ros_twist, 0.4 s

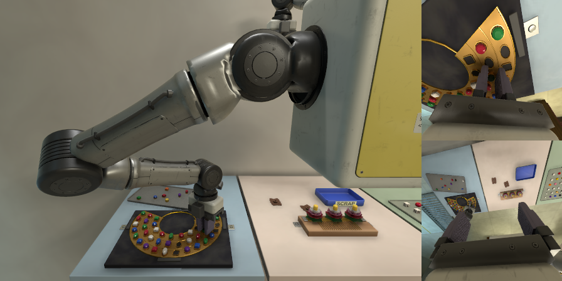R 525 46 569, 0 0 -100, 0 -100 0, 94. L 238 318 35, 0 0 -100, -60 -80 0, 17. Camera -340 317 456, 97 -2 -25, -2 -100 1

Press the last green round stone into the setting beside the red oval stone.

right_twist: {linear: {x: 0.000, y: 0.000, z: 0.000}, angular: {x: 0.00, y: 0.00, z: 0.00}}
right_gripper: {position: 0.094}
left_twist: {linear: {x: -0.001, y: 0.000, z: 0.028}, angular: {x: 0.00, y: 0.00, z: 0.00}}
left_gripper: {position: 0.017}
